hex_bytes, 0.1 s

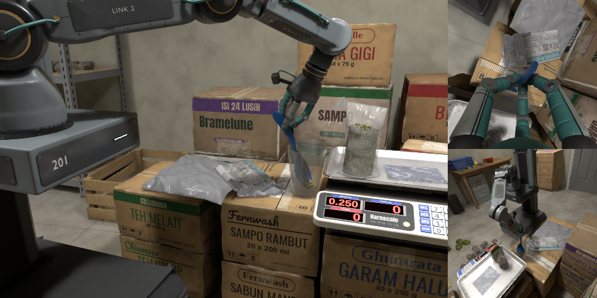R 168 237 968, -38 90 23, 37 -8 93, 0, tips 0 -12 146, 6 4 146, -5 4 146. Camera 826, -1 30 95, 100 2 0

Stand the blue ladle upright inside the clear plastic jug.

7F27FB81A800800800E7C800800800800800800800800800
